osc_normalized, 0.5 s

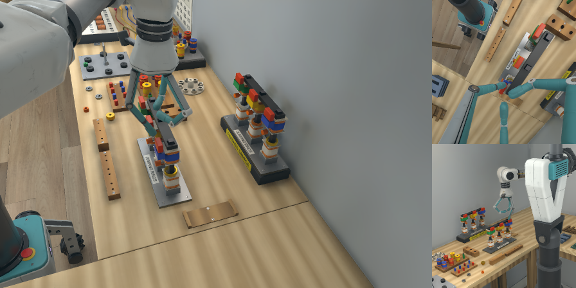R 454 -293 181, -5 0 -100, 99 -10 -5, 9, tips 0 -1 201, 13 8 146, -13 8 146. Base. Camera 285 -829 630, 39 65 -65, 89 -45 8

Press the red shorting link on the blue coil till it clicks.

[-0.090, 0.299, -0.254, -0.042, -0.508, -0.005, 0.90, 0.000, 0.000, 0.000, 0.000, 0.000, 0.000, 0.000, 0.000, 0.000, 0.001, 0.002, 0.000]
